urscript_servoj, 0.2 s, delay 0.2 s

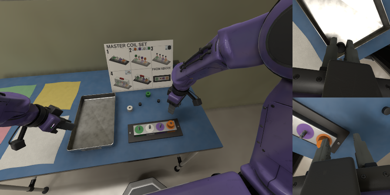R joints 158 -6 1 120 21 -45 -31, 434 -224 111, 0 0 -100, 62 -79 0, 47. L joints 170 -15 -14 133 66 -49 -83, 415 247 154, 22 -22 -95, -71 -71 0, 18. Torso joints 741. Base. Head -12 50. Camera 125 -16 603, 63 -13 -77, -21 -98 0
servoj([2.7636, -0.1082, 0.0147, 2.0969, 0.3624, -0.7768, -0.5370]) # right
rq_move(127) # right
servoj([2.9601, -0.2673, -0.2428, 2.3216, 1.1440, -0.8501, -1.4502]) # left
rq_move(206) # left
set_torso([0.741])
set_base([0.000, 0.000, 0.0000])
set_head([-0.2111, 0.8735])

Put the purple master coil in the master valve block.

servoj([2.5006, 0.0295, -0.0455, 1.7249, 0.2504, -0.9046, -0.8016]) # right
rq_move(116) # right
servoj([2.9597, -0.2681, -0.2426, 2.3209, 1.1435, -0.8512, -1.4485]) # left
rq_move(255) # left
set_base([0.000, 0.000, -0.0001])
